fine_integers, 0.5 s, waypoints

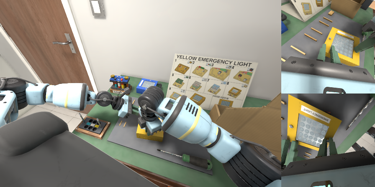R 383 128 952, 0 0 -100, -59 -81 0, 9. L 467 207 953, 42 -72 -55, -87 -50 -1, 16. Base. Camera 129 38 1416, 67 35 -66, 46 -89 0
38302,12834,95184,-29883,9688,-45,878,46723,20749,95301,20885,-12142,11322,1553,0,0,0

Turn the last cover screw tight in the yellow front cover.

38302,12834,95184,-30934,-5778,-1,1578,46668,20749,94703,20975,-12179,11152,1554,-46,14,-1
